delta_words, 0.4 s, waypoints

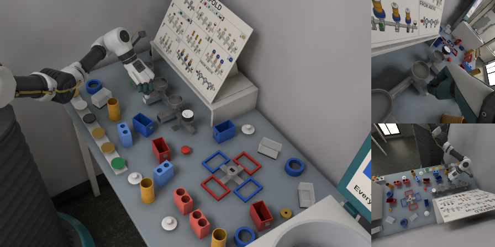R -142 1111 1167, 1 100 1, 77 0 -64, 0, tips 14 40 125, 23 46 124, 6 47 124, -10 41 61, -21 40 55. Base. Camera 1186, 0 74 67, 100 0 0

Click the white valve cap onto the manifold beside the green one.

R down 1 away 1 tipaway 0 open 1t501510497i500501500m500498500r500500500l500500500 B500500500
